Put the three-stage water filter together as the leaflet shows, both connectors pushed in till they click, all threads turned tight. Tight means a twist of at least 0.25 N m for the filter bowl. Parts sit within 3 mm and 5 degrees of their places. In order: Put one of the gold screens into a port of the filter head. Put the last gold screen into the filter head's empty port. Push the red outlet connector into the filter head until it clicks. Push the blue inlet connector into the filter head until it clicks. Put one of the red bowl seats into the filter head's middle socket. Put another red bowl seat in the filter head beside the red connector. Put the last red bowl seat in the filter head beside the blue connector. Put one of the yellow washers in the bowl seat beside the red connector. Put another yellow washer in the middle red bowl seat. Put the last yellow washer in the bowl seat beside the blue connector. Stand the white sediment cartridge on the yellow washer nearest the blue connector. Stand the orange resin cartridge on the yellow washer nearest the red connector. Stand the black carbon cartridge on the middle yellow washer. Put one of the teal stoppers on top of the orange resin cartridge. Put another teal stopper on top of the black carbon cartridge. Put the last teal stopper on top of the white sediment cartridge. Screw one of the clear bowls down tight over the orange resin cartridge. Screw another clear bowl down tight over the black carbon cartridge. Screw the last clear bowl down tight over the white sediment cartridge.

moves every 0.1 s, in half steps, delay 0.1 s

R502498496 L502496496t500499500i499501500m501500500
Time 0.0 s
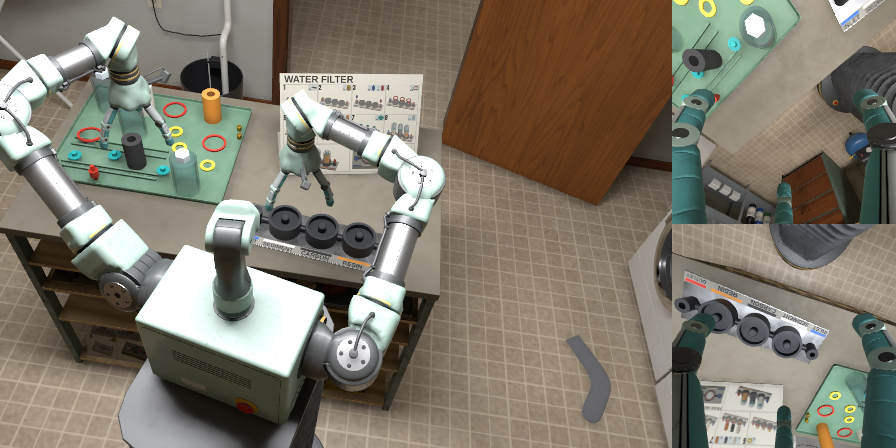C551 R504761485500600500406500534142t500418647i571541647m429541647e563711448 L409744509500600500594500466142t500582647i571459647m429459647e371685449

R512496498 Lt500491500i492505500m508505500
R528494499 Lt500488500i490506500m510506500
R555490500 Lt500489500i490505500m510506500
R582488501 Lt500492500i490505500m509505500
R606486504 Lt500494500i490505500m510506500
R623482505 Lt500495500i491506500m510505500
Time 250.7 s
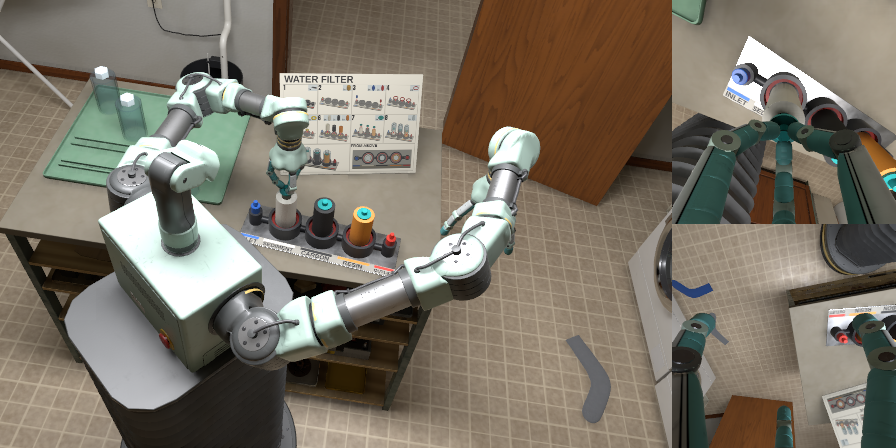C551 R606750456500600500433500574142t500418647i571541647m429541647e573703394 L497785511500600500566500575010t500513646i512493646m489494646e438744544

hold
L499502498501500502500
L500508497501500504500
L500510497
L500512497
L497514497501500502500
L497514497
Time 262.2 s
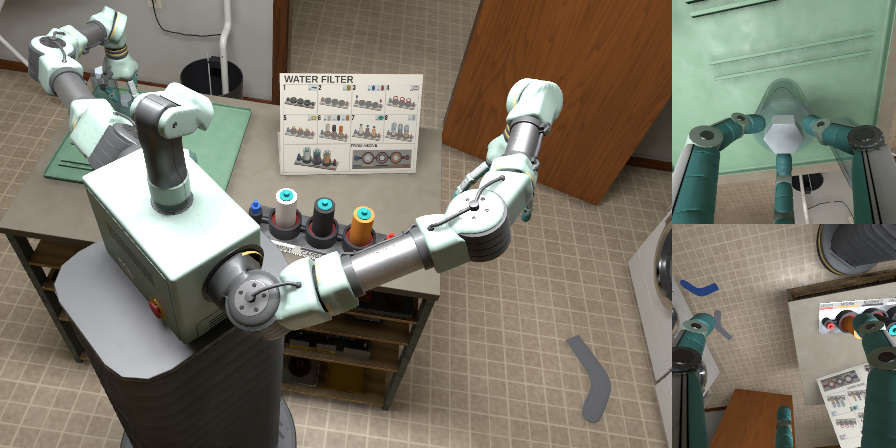C551 R605721457500600500433500574142t500418647i571541647m429541647e573675394 L377792595500600500403500477041t500528647i525485647m476486647e363714528

Lt500495500i496502500m505503500
Lt500495500i496503500m505503500
Lt500501500i496503500m501500499
Lt500494498i494504498m508505497
Lt500482492i480511489m523513487
Lt500476488i474515483m529517481
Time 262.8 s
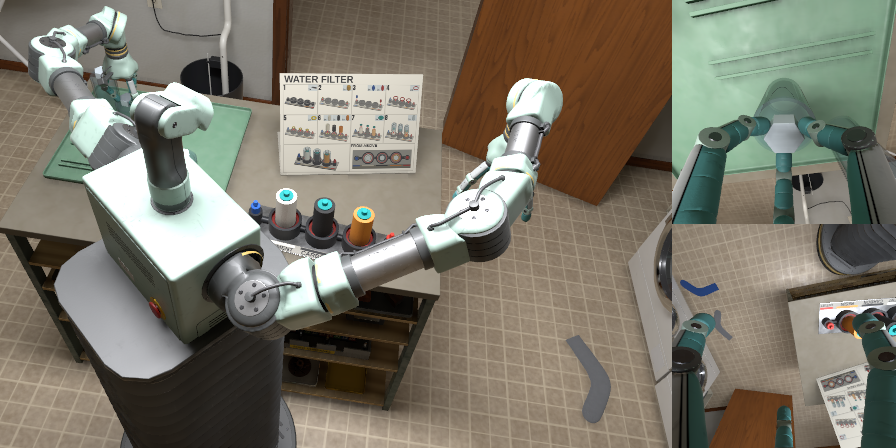C551 R605721457500600500433500574142t500418647i571541647m429541647e573675394 L377792595500600500403500477033t500525647i521488647m479488647e363714528

Lm528517482
Lt500478489
L500492497
L500486497m527517483
L503470495
L509454489
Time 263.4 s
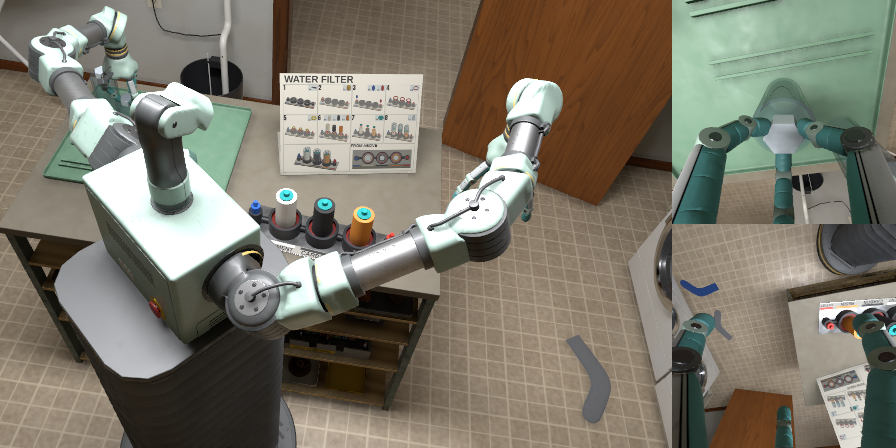C551 R605721457500600500433500574142t500418647i571541647m429541647e573675394 L377792595500600500403500477029t500522646i520489646m481488647e363714528

L530440477
L555428463500504500500t500477488i473515482m528518481
L584424447500506500500t500474486i470517479m531520477
L603424436500508500500t500472484i467519476m534521474
L616426430t500471483i466520475m536522472
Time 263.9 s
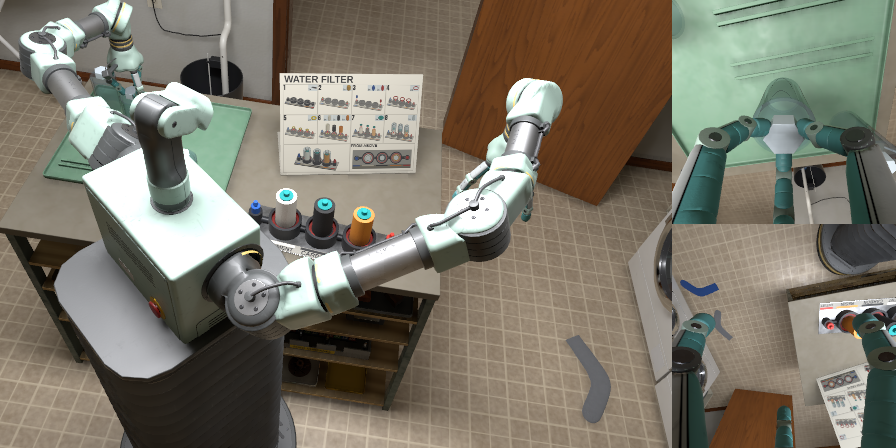C551 R605721457500600500433500574142t500418647i571541647m429541647e573675394 L384782591500600500402500479029t500522646i520488646m480489646e360709525

L619426427500508500500
L619426427499508498500
L619426427499508498500
L618428426499508498500
L621428426500508500500
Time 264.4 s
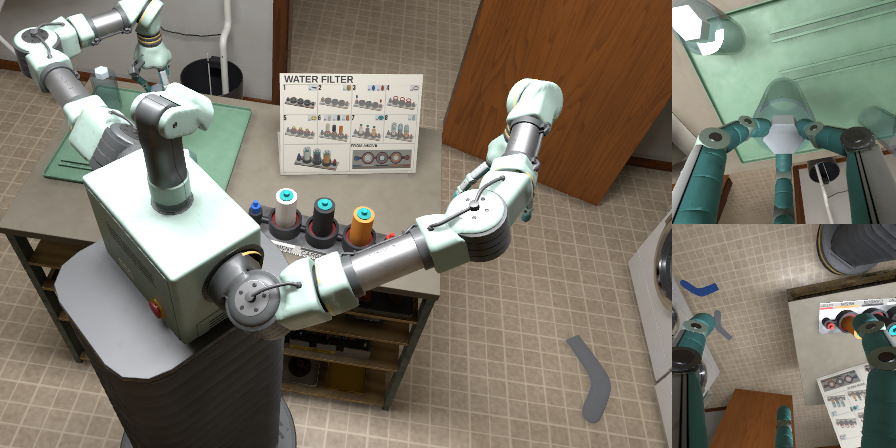C551 R605721457500600500433500574142t500418647i571541647m429541647e573675394 L410766577500600500401500484029t500522646i519488646m481489646e361709526

L622432425500508500500
L624438423500508500500e575532551
L628452422500508500500
L630466421500508500500
L631476420500508500500e604518551
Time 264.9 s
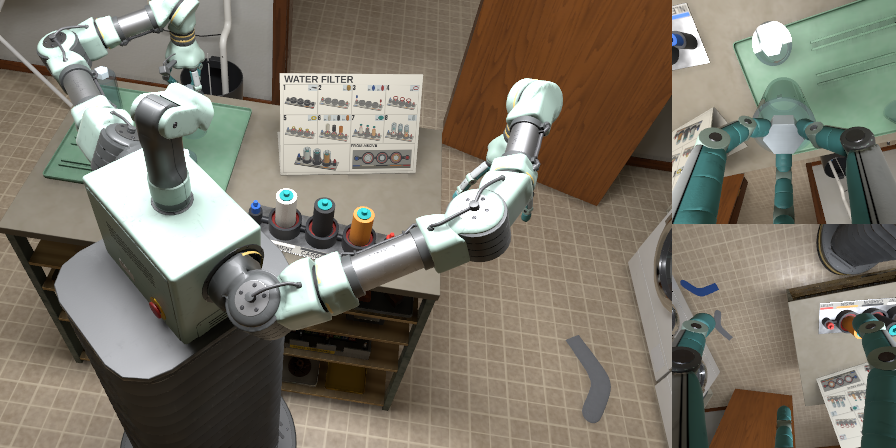C551 R605721457500600500433500574142t500418647i571541647m429541647e573675394 L432756564500600500401500489029t500522646i519488646m481489646e371714533

L633482418500508500500e612504549
L633482418499510498500e620492545
L633482418499510498500e626490540
L633482418500510500500e632488535
L633482418500508500500e644486527
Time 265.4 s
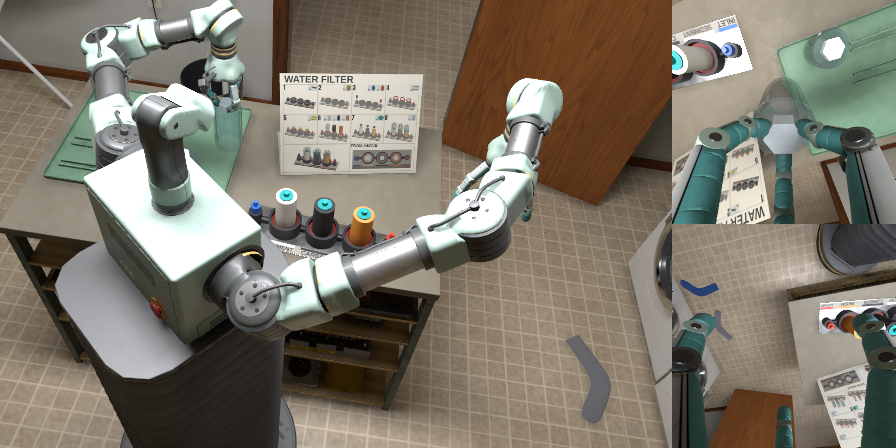C551 R605721457500600500433500574142t500418647i571541647m429541647e573675394 L461752547500600500400500496029t500522646i519488646m481489646e397714544

L634482420502508499500e647488519
L634484420502508499500e648492510
L634484420500508497500
L633484418499510498500
L633486418499510498500
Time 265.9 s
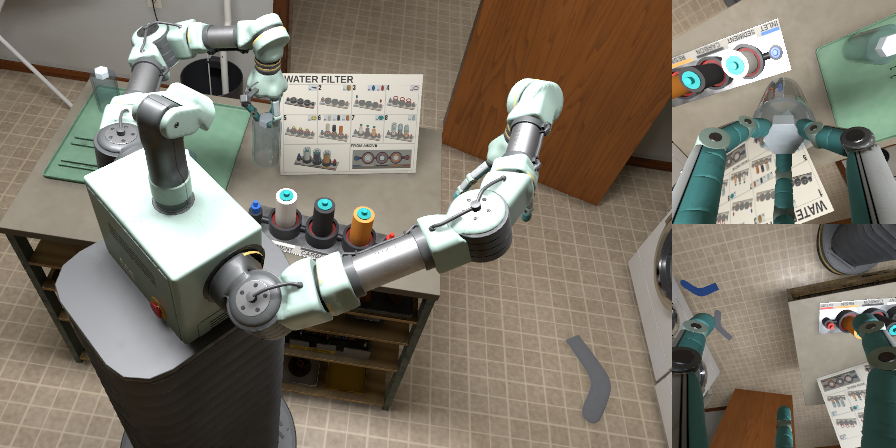C551 R606721457500600500433500574142t500418647i571541647m429541647e573675394 L485750534500600500400500501029t500522646i519488646m481489646e420713546

L633488418500510500500
L633490418500508500500
L633492418502508499500
L633492418502508499500
L633492418500508497500
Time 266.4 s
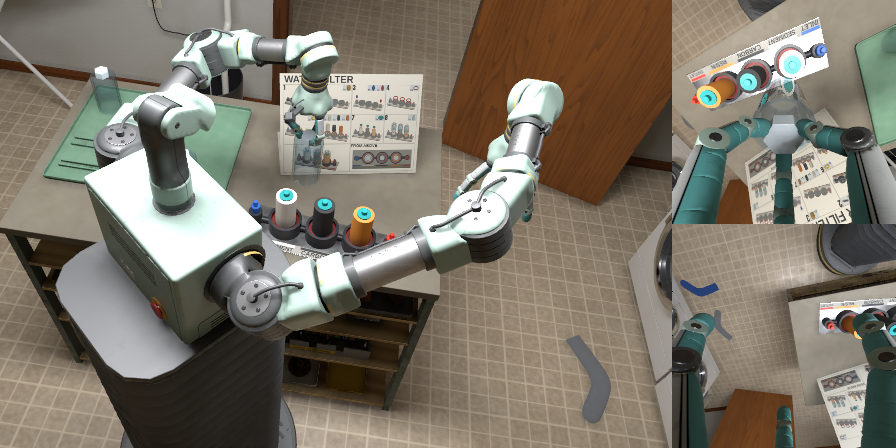C551 R606721456500600500433500574142t500418647i571541647m429541647e573675394 L515748517499600500400499507029t500522646i519488646m481489646e455710539

L631492420499510498500
L630494421499510498500
L618500428502508499500e612478415
L600506438502506499500
L570518456
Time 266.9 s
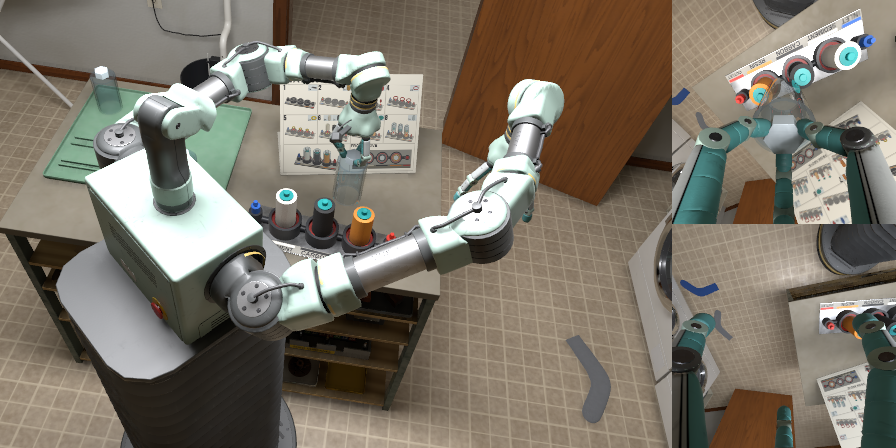C551 R606721456500600500433500574142t500418647i571541647m429541647e573675394 L539748503499600500401499513029t500522646i519488646m481489646e475707526

L540526473500502497500
L517522489500502497500
hold
hold
hold
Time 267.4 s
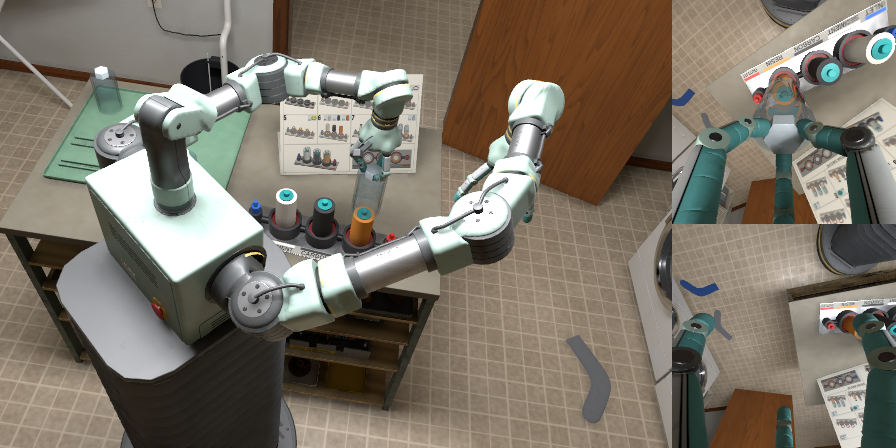C551 R606721456500600500433500574142t500418647i571541647m429541647e573675394 L548752498500600500401500515029t500522646i519488646m480489646e483708519

hold
hold
hold
hold
L491498502
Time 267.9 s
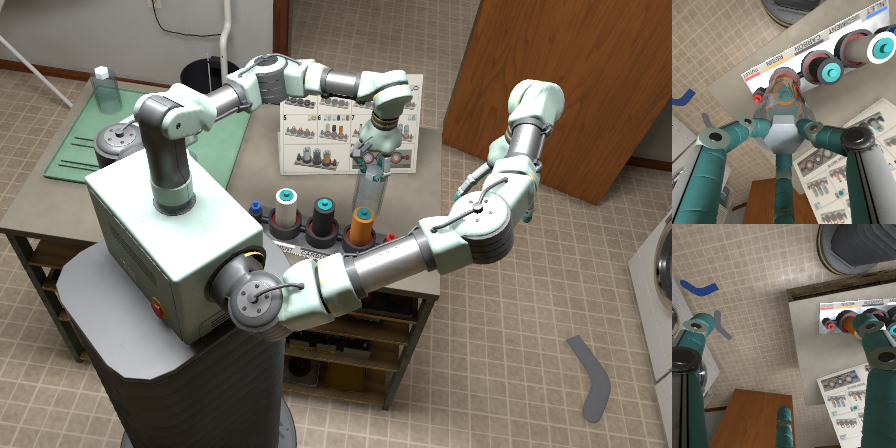C551 R606721456500600500433500574142t500418647i571541647m429541647e573675394 L549752497500600500401500515029t500522646i519488646m480489646e483708519

L490498503
hold
hold
hold
hold
L497510500
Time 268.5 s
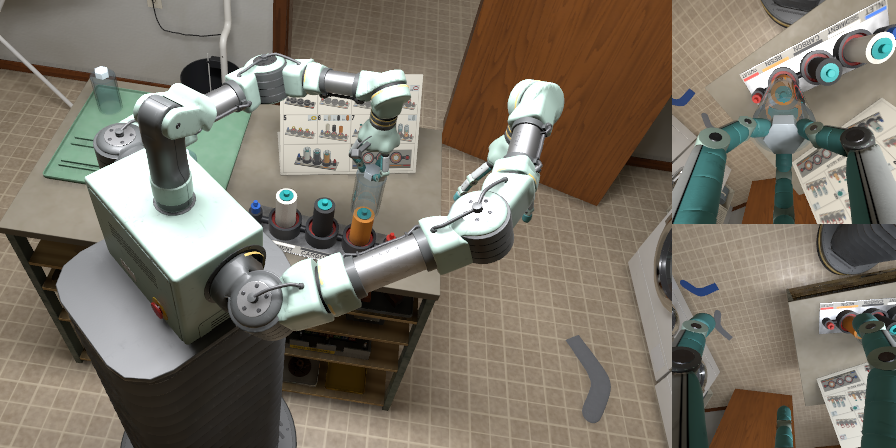C551 R606721456500600500433500574142t500418647i571541647m429541647e573675394 L548752498500600500401500515029t500522646i519488646m480489646e482709520

L498526501
L498546501
L498562501
L496580501
L496592501
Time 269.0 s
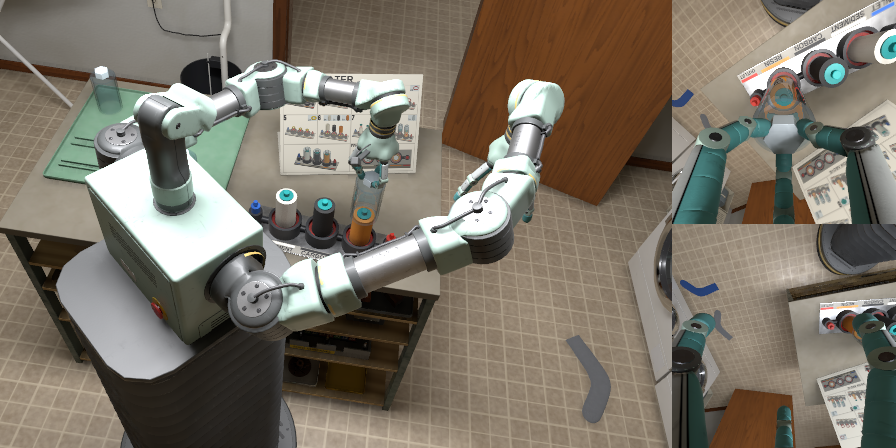C551 R606721456500600500433500574142t500418647i571541647m429541647e573675394 L548760498500600500401500515029t500522646i519488646m480489646e482713520

L494594500
L496586498
L496566498
L496546498
L496524498
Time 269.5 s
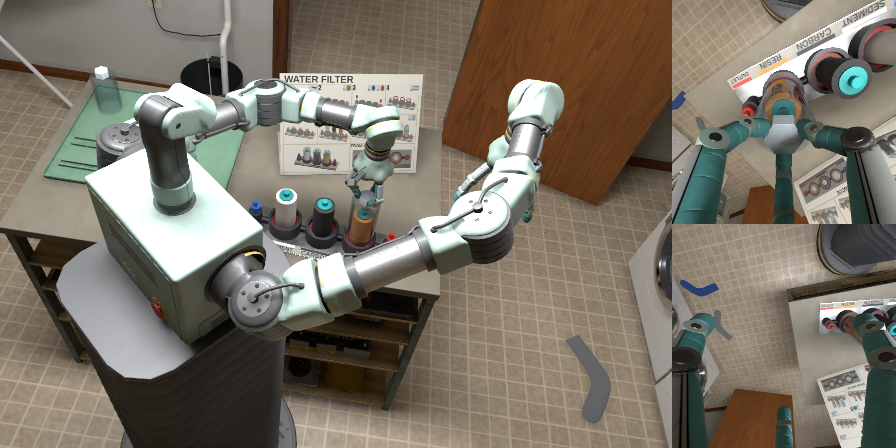C551 R606721456500600500433500574142t500418647i571541647m429541647e573675394 L548777498500600500401500515029t500522646i519488646m480489646e481725519

hold
hold
L496498501
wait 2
L497500500
L497502500502500499500
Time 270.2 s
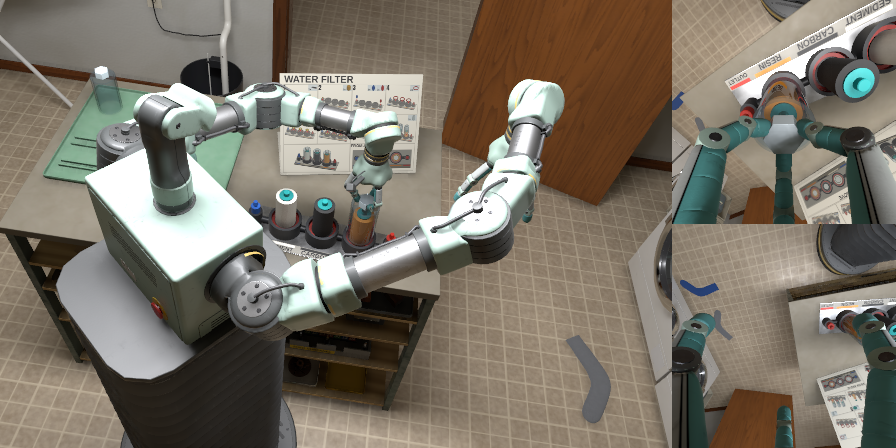C551 R606721456500600500433500574142t500418647i571541647m429541647e573675394 L548780498500600500401500515029t500522646i519488646m480489646e481728519

L496506498
L496508498
hold
hold
hold
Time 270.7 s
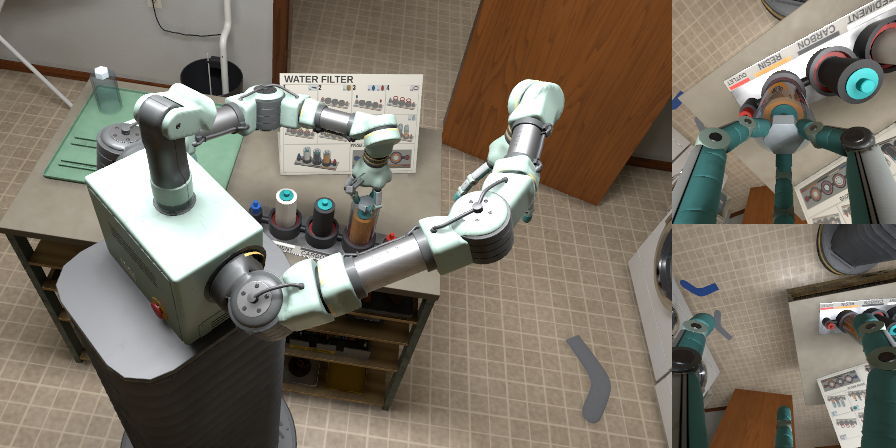C551 R606721456500600500433500574142t500418647i571541647m429541647e573675394 L548782498500600501401500515029t500522646i519488646m480489646e481729519

L496498501500546500500
L496498501500592500500
L496498501500628500500
L497498500500644500500
L497498500501648502500
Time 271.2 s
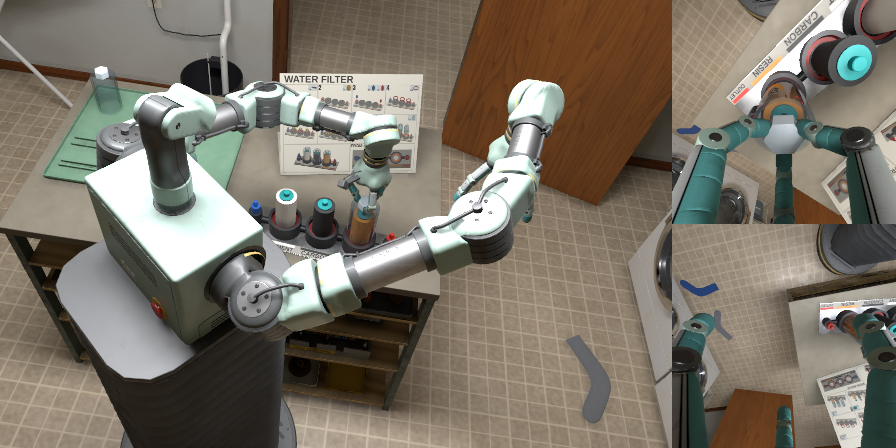C551 R606721456500600500433500574142t500418647i571541647m429541647e573675394 L548782498500600501413500550029t500522646i519488646m480489646e480726520

L497498500501650502500e507472499
L497498500501650502500
L497498500498652501500
L497498500498652501500
L497498500500652500500
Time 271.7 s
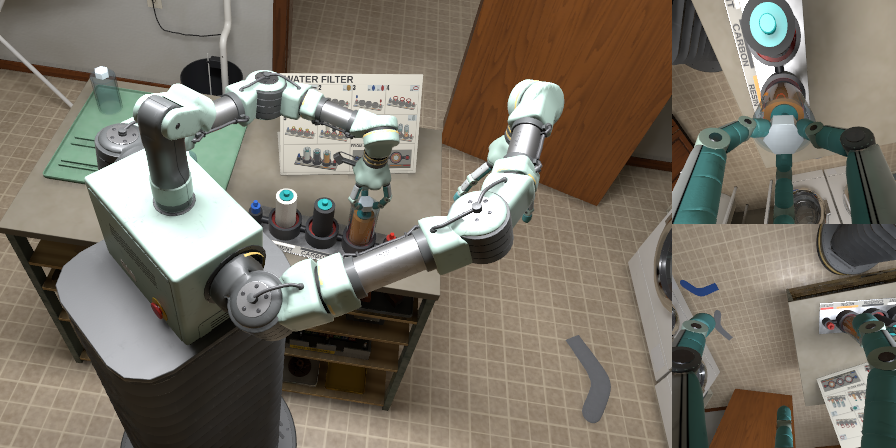C551 R606721456500600500433500574142t500418647i571541647m429541647e573675394 L548782498500600501507499600029t500522646i519488646m480489646e481719521

L496498498500652500500
L496498498500652500500
L496498498501652502500
L497498500501650502500
L497498500500650500500
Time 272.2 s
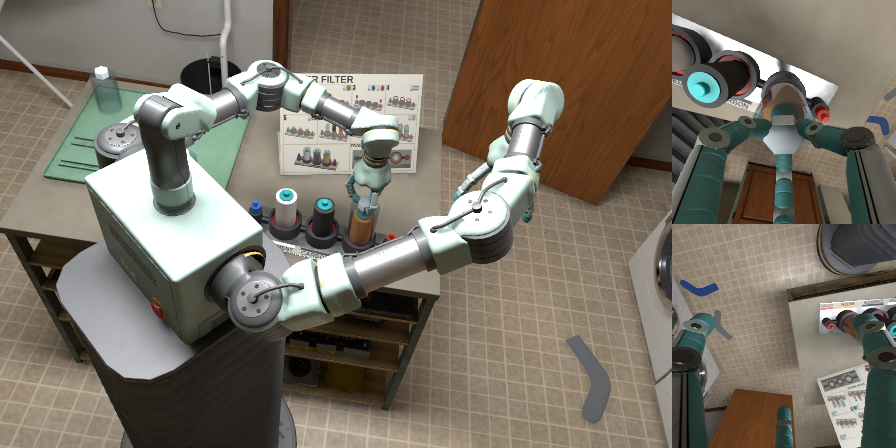C551 R606721456500600500433500574142t500418647i571541647m429541647e573675394 L548782498500600501589500546029t500522646i519488646m480489646e482713520

L496498498500650500500t499472484i466521474
L496498498500652500500e506488495
L497498500500652500500
L497498500500652500500
L497498500500652500500
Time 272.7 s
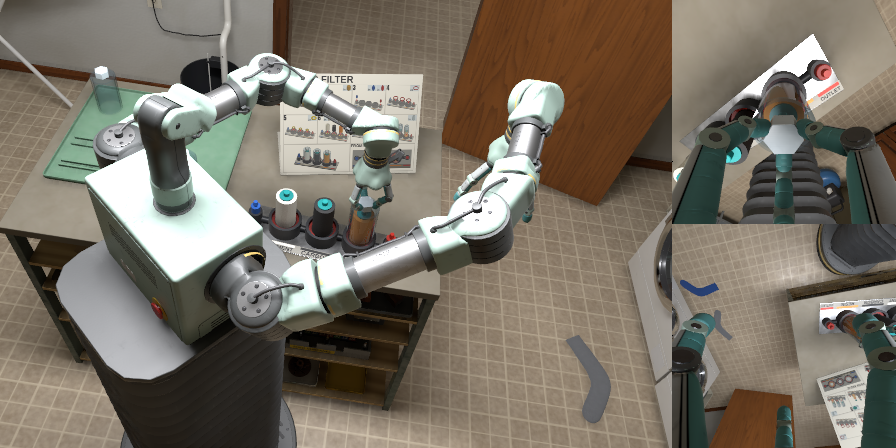C551 R606721456500600500433500574142t500418647i571541647m429541647e573675394 L548782498500600500585500448029t500522646i519488646m480489646e482709520

L497498500500652500500
L497498500500652500500
L497498500500652500500
L497498500500652500500
L497498500500652500500
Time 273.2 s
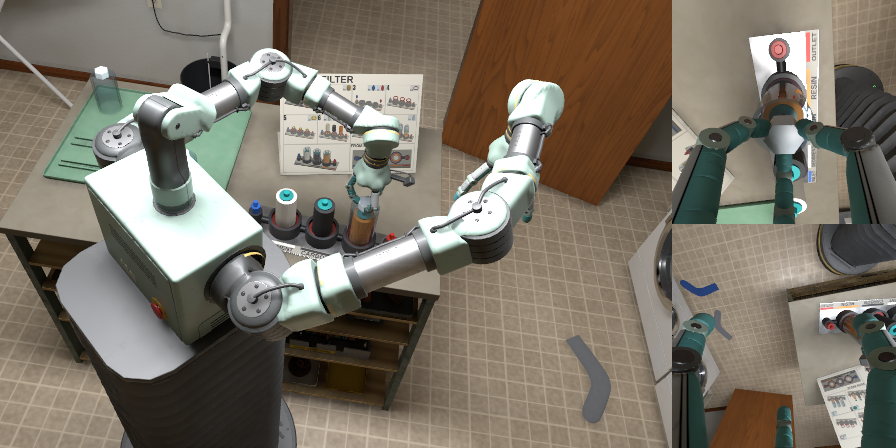C551 R606721456500600500433500574142t500418647i571541647m429541647e573675394 L548782498500600500509500400029t500522646i519488646m480489646e483705519

L497498500500652500500
L497498500500652500500
L497498500500644500500
L497498500500606500500
hold
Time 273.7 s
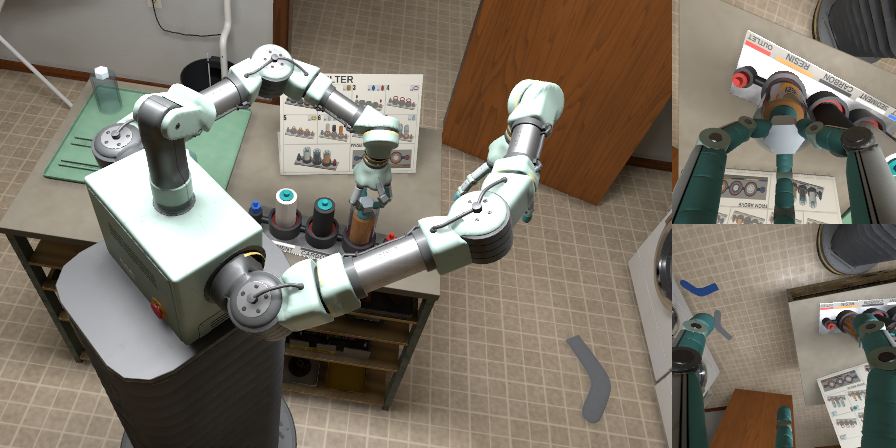C551 R606721456500600500433500574142t500418647i571541647m429541647e573675394 L548782498500600501420500440029t500522646i519488646m480489646e484702518

hold
hold
hold
hold
Lt499478489i474517482m529517481
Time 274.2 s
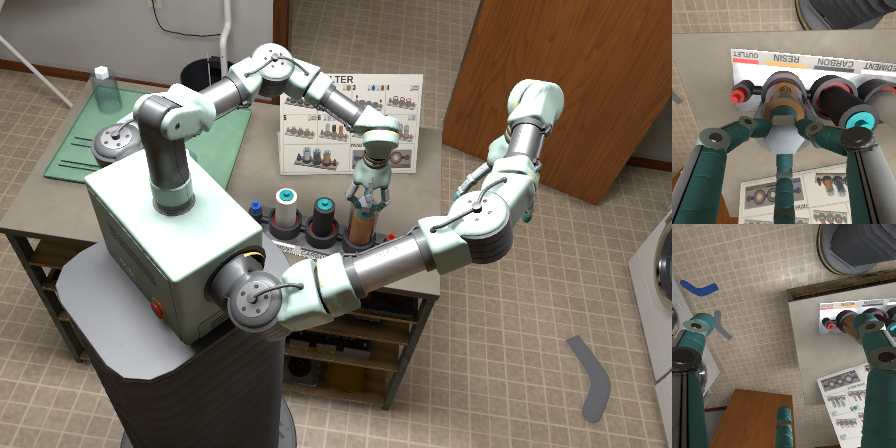C551 R606721456500600500433500574142t500418647i571541647m429541647e573675394 L548782498500600501407500463029t500522646i519488646m480489646e484701518

Lt500492497i490506496m511506496
Lt500501500i501500500m499500500
Lt500502500i501499500m498499500
Lt500502500i502498500m498498500
Lt500503500i503498500m497498500
Lt500507500i507496500m494495500
Lm495496500
hold
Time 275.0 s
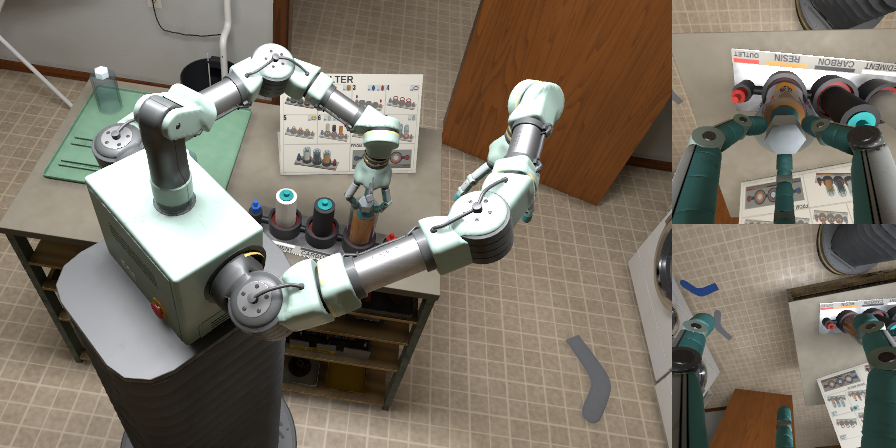C551 R606721456500600500433500574142t500418647i571541647m429541647e573675394 L549782498500600501407500463046t500532646i526484646m473485647e484701518

Lt500501500
L496498501500498500500
L496498501500486500500
L496498501499466498500
L496496498499430498500
L496496498500396500500
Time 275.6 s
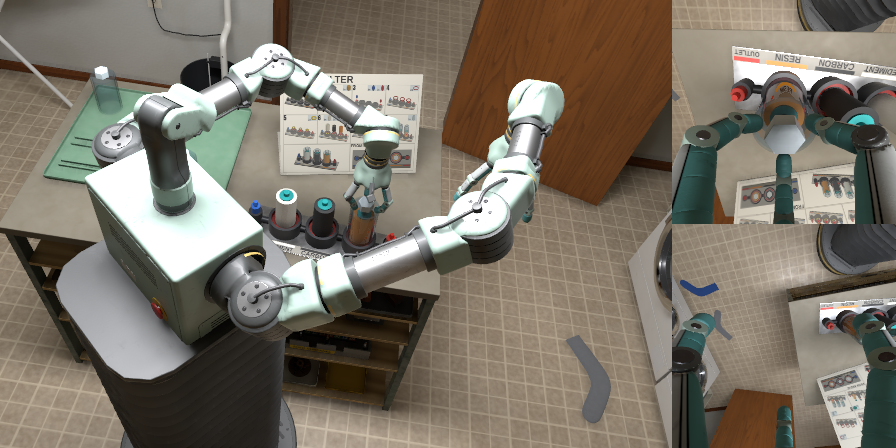C551 R606721456500600500433500574142t500418647i571541647m429541647e573675394 L548782498500600500411500454049t500533646i528483646m472484647e483702518

L496496498500372500500e503522500
L497498500500362500500
L496498501500358500500
L496498501500356500500
L496496501500356500500
